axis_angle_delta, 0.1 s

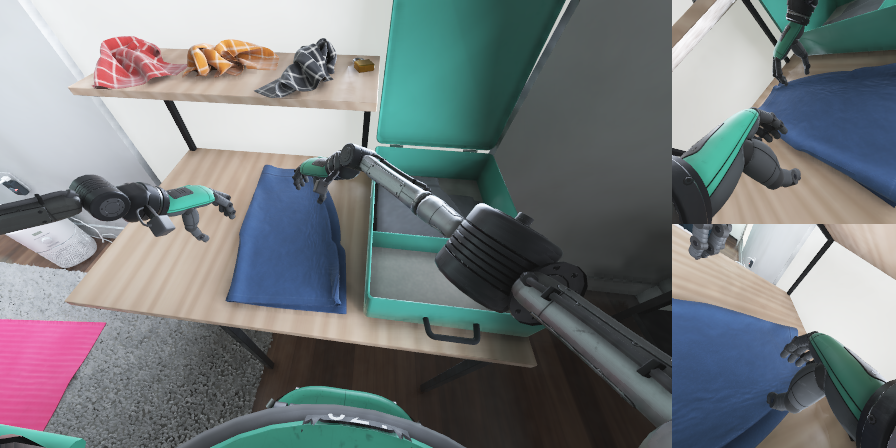R 621 152 73, 10 18 -98, 49 85 21, 59, tips 15 10 124, 21 84 125, 4 84 125, -13 84 122, -28 87 109. L 445 331 119, 8 -5 -100, -90 43 -10, 60, tips 15 -9 124, 21 -84 126, 4 -84 125, -13 -85 122, -28 -87 110. Base. Head 7 46. Camera 115 10 574, 62 9 -78, 12 -99 -1

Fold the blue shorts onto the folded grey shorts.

right position: -0.1 -0.1 0.0; rotation: -0.05 0.32 -0.94 0.8; gripper: 6.0; thumb: 0.0 0.0 0.0; index: 0.0 0.0 0.0; middle: 0.0 0.1 0.0; ring: 0.0 0.0 0.0; little: 0.0 0.0 0.0
left position: 0.2 -0.1 -0.1; rotation: -0.02 0.02 1.00 0.3; gripper: 6.0; thumb: 0.0 0.0 0.0; index: 0.0 0.0 0.0; middle: 0.0 -0.1 0.0; ring: 0.0 0.0 0.0; little: 0.0 0.0 0.0
base: 0.0 0.0 0.0
head: -0.1 0.0
